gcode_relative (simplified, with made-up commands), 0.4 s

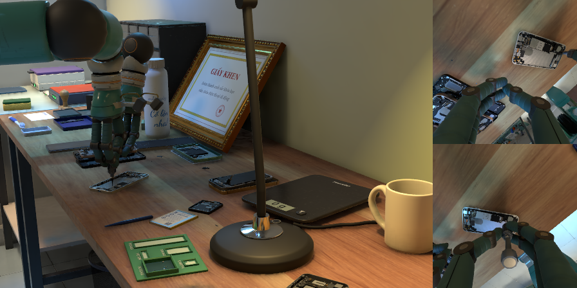R 499 -102 65, 0 0 -100, -70 -72 0, 4, tips 0 -11 144, 12 10 146, -12 11 145. L 555 29 49, -29 -12 -95, -70 -65 29, 0, tips 0 4 145, 12 -4 146, -12 -5 146. Base. Camera 172 -1256 391, 43 87 -25, 90 -45 -2

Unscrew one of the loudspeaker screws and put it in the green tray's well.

T1 G91 G1 X-0.3 Y0.1 Z4.0 A0.0 B0.0 C0.0 S0.0
